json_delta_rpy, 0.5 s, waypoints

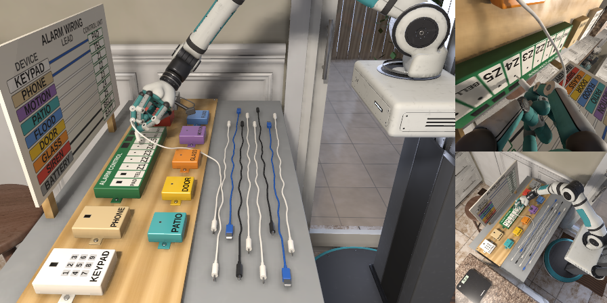R 761 6 937, 49 63 -60, 66 19 73, 15, tips 0 31 90, 5 -2 140, -1 -6 126, -8 3 143, 16 6 106. Base. Camera 472 915 1377, 4 -87 -49, -100 -4 -1

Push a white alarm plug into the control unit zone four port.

{"arm": {"position": {"x": 1.6, "y": 0.7, "z": -11.6}, "rotation": {"roll": -3.0, "pitch": 1.0, "yaw": -0.5}, "grip": 0.11, "thumb": {"thumb_x": 0.0, "thumb_y": -3.4, "thumb_z": 10.0}, "index": {"index_x": -12.9, "index_y": 5.4, "index_z": -10.9}, "middle": {"middle_x": -8.4, "middle_y": -6.5, "middle_z": -13.3}, "ring": {"ring_x": 12.5, "ring_y": -10.0, "ring_z": -10.5}, "little": {"little_x": 3.8, "little_y": 1.4, "little_z": -10.9}}}
